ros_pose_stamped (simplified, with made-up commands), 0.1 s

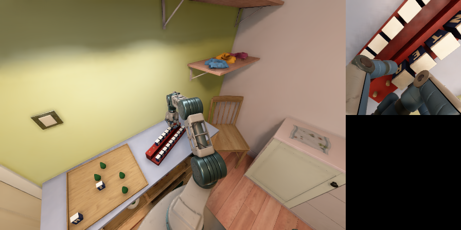R 555 -337 904, 3 -1 -100, 95 30 2, 31, tips 0 -26 157, -23 0 98, 0 24 157, -21 0 125. Base. Camera 7 108 1576, 61 -50 -62, -64 -77 0
pose: {position: {x: 0.5551, y: -0.3365, z: 0.9042}, orientation: {x: 0.591, y: 0.807, z: 0.002, w: 0.015}}
gripper: {position: 0.0314}
thumb: {thumb_x: 0.0000, thumb_y: -0.0262, thumb_z: 0.1574}
index: {index_x: -0.0233, index_y: 0.0000, index_z: 0.0982}
middle: {middle_x: 0.0000, middle_y: 0.0242, middle_z: 0.1575}
ring: {ring_x: -0.0211, ring_y: 0.0000, ring_z: 0.1245}
base: {forward: 0.0000, left: 0.0000, turn_left: 0.000}

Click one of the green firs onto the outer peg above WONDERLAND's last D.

pose: {position: {x: 0.5555, y: -0.3356, z: 0.9173}, orientation: {x: 0.591, y: 0.807, z: 0.002, w: 0.015}}
gripper: {position: 0.0313}
thumb: {thumb_x: 0.0000, thumb_y: -0.0262, thumb_z: 0.1579}
index: {index_x: -0.0231, index_y: 0.0000, index_z: 0.0979}
middle: {middle_x: 0.0000, middle_y: 0.0248, middle_z: 0.1573}
ring: {ring_x: -0.0209, ring_y: 0.0000, ring_z: 0.1243}
